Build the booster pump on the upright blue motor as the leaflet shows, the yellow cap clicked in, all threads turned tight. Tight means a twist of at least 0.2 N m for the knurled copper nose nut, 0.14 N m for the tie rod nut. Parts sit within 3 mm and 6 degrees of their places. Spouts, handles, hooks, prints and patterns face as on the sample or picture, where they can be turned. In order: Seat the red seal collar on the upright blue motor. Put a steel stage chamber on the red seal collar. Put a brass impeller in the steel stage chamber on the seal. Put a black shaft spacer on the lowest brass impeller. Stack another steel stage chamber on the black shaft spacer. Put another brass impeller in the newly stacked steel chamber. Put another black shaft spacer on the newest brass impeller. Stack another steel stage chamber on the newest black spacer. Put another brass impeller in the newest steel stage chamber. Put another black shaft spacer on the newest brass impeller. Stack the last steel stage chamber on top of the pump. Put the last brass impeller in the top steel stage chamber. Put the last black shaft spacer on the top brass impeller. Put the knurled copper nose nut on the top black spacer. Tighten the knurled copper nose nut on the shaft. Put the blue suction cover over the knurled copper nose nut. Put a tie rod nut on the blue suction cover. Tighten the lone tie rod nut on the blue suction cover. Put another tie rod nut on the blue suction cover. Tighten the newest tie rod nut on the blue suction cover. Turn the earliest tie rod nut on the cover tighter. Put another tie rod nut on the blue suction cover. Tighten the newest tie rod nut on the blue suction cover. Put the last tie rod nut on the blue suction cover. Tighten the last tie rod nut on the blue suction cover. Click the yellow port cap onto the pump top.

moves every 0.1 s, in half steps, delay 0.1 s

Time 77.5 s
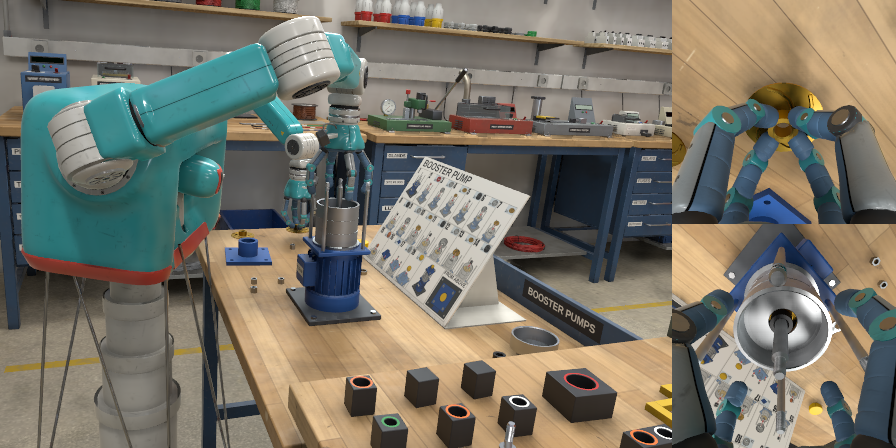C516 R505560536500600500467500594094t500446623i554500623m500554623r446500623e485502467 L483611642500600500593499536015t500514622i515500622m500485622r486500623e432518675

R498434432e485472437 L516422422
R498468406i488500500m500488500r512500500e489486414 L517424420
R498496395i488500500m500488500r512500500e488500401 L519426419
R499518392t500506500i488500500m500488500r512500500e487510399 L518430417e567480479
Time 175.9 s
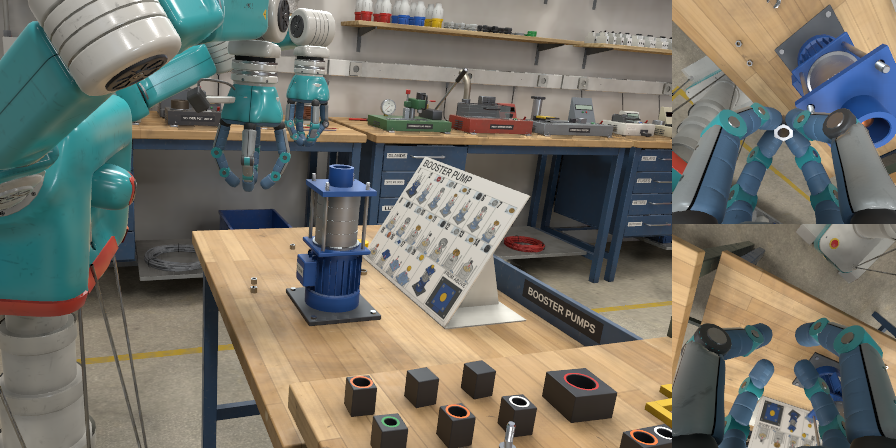C516 R472543450500600500497500600028t500479623i521500623m500521623r480500623e450498382 L488540549500600500587500549008t500511623i511500623m500489623r490500623e439501600

L516514476500480500500
L507510491
hold
hold
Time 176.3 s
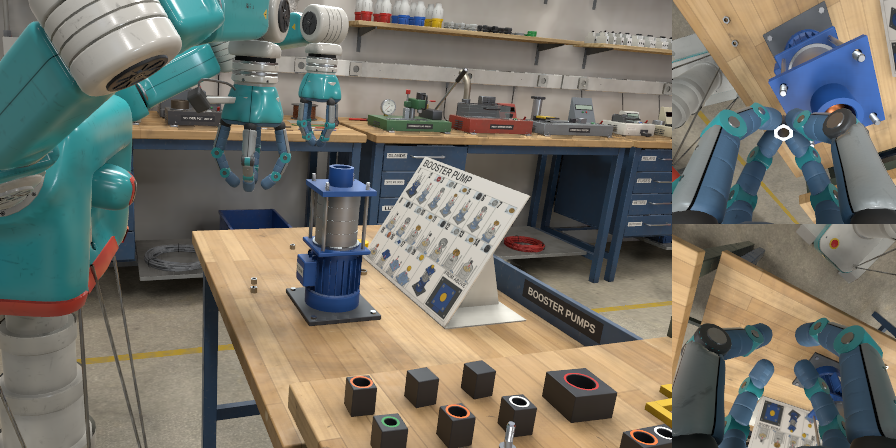C516 R472543450500600500497500600028t500479623i521500623m500521623r480500623e450498382 L493540543500600500579500562008t500511623i511500623m500489623r490500623e443500593

Lt500488493i483501490m500517491r517501490
hold
hold
L496498502
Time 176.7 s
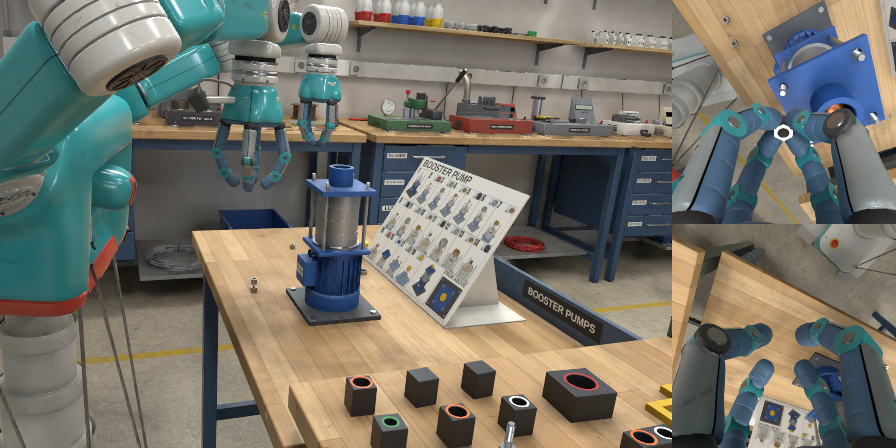C516 R472543450500600500497500600028t500479623i521500623m500521623r480500623e450498382 L493540543500600500579500562009t500511623i511500623m500489623r490500623e443500593

hold
hold
L497498499
hold
L497502499
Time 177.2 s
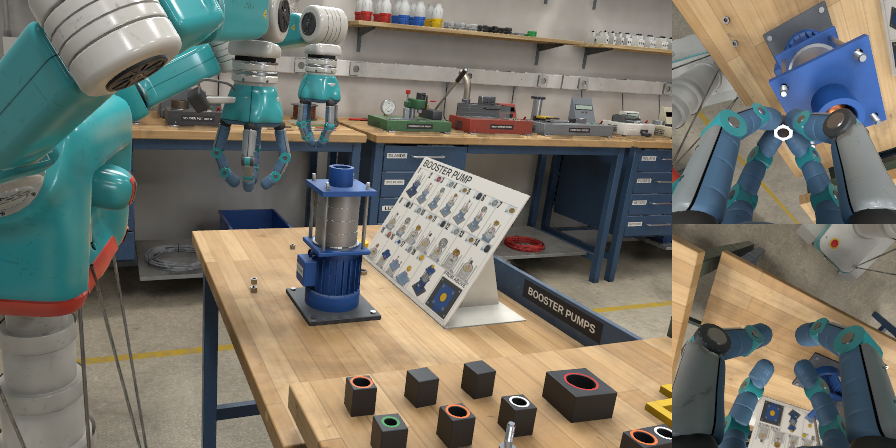C516 R472543450500600500497500600028t500479623i521500623m500521623r480500623e449498382 L492541543500600500579500562008t500511623i511500623m500489623r490500623e443500593

L497522499
L498544501e502512510
L498554501
L497548499
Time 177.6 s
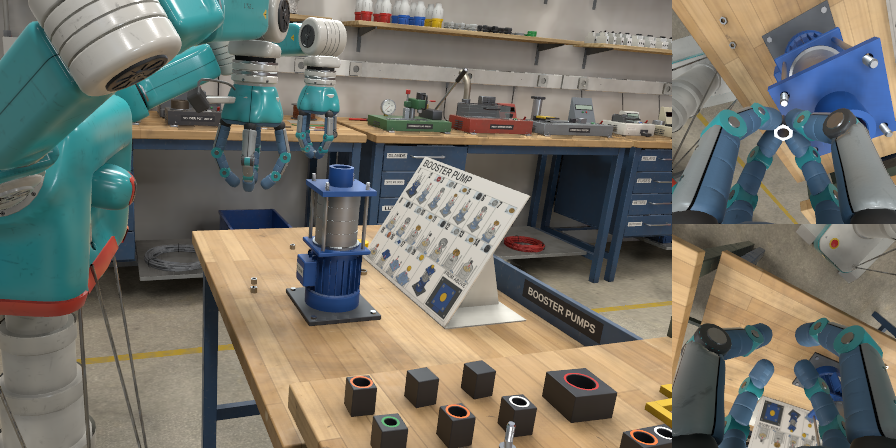C516 R472543450500600500497500600028t500479623i521500623m500521623r480500623e449498382 L492549543500600500579500562008t500511623i511500623m500489623r490500623e443503595

L497528499
Li483501490m500518489r517501490
hold
hold
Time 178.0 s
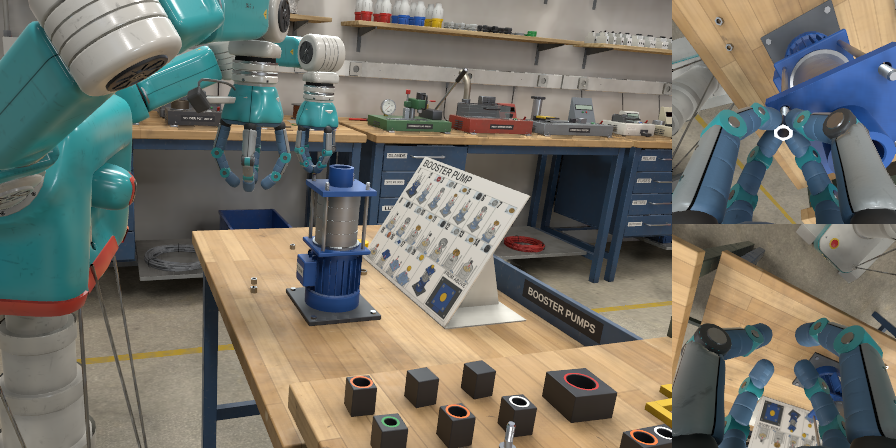C516 R472543450500600500497500600028t500479623i521500623m500521623r480500623e449498382 L492553543500600500579500562008t500511623i511500623m500489623r490500623e444504596

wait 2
L499500498
L499504498499500498500
L500508500
L498508501
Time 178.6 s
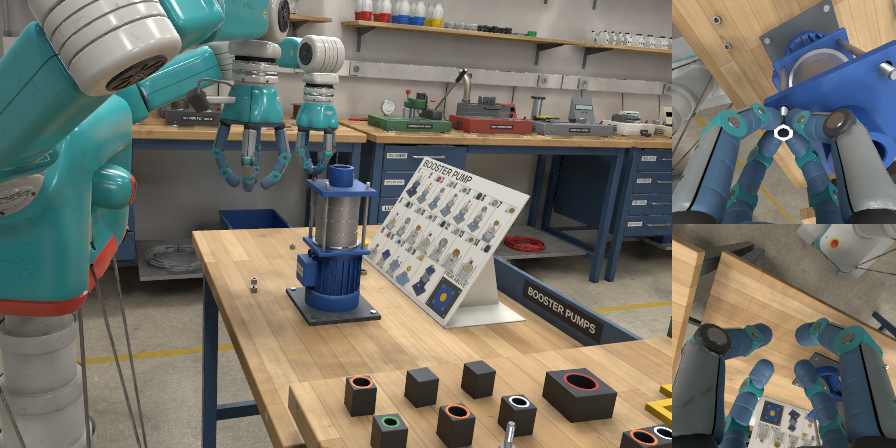C516 R472543450500600500497500600028t500479623i521500623m500521623r480500623e450498382 L492554542500600500579500562008t500511623i511500623m500489623r490500623e444505596

L498506501
L498506501
L497506499i483501490r517501490
L497506499i483501490r517501490
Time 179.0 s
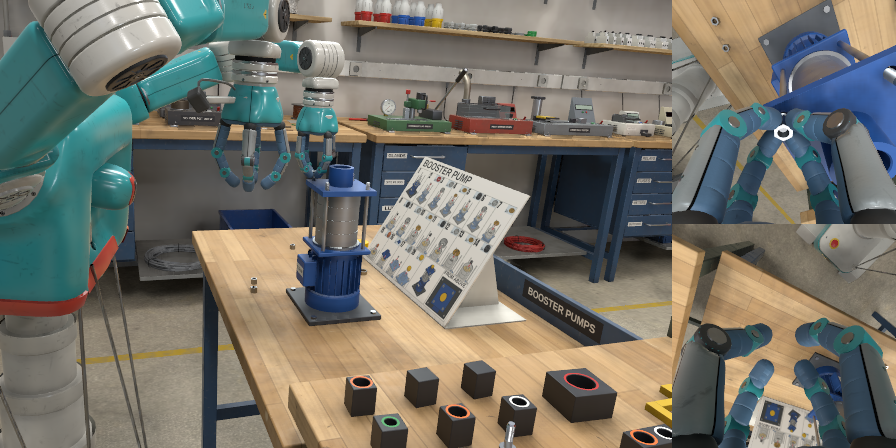C516 R472543450500600500497500600028t500479623i521500623m500521623r480500623e450498382 L492556543500600500579500562008t500511623i511500623m500489623r490500623e444505596

L497504499i483501490r517501490
L497496499i483501490m500517490r517501490
Li483501490r517501490
Li483501490r517501490
L497498499i483501490r517501490
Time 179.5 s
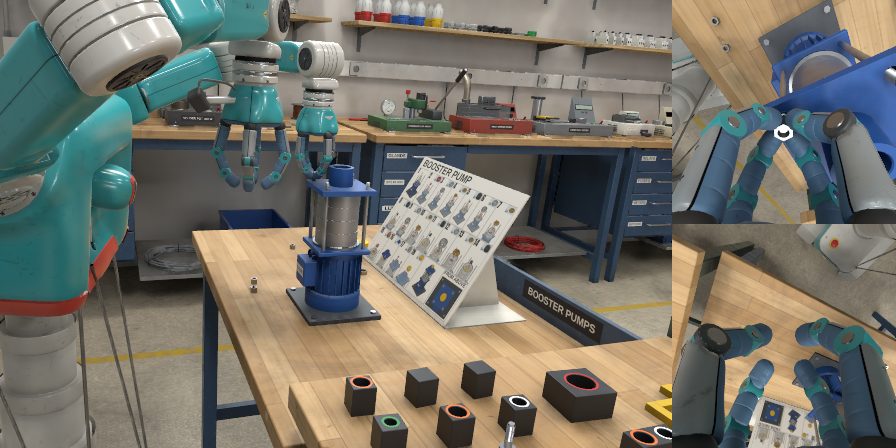C516 R472543450500600500497500600028t500479623i521500623m500521623r480500623e450498382 L492556543500600500579500562008t500511623i511500623m500489623r490500623e444506596

Li483502490r517502490
Li483502490r517502490
L497498499500508500500t500487492i482502489m500518489r517502489
L497498499498546494500i482502489r518502489
L496498500497588486500i482502489r518502489
L496498500499608481500i481502489r518502489
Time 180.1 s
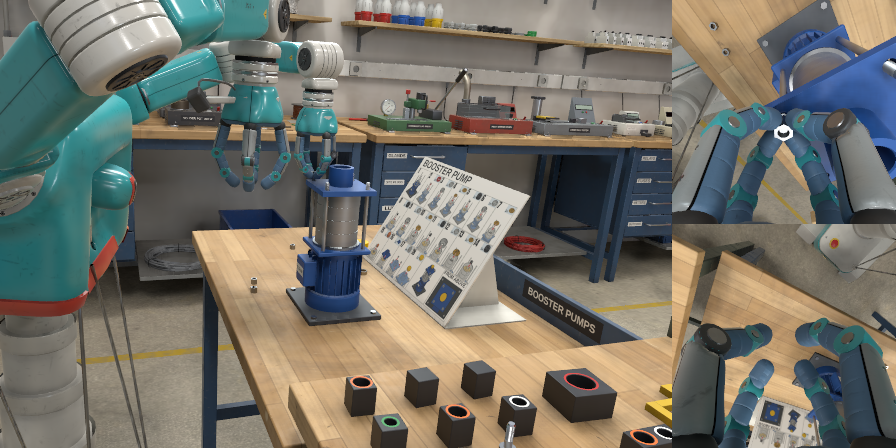C516 R472543450500600500497500600028t500479623i521500623m500521623r480500623e450498382 L492556543502600499587499550008t500511623i511500623m500490623r490500623e444506597

L496498500501610480500i482502489r518502489
L496496500505610485500t500486492i482502489r518502489
L497496499511610489500i482502489r518502489
L497498499513610490500i482502489r518502489
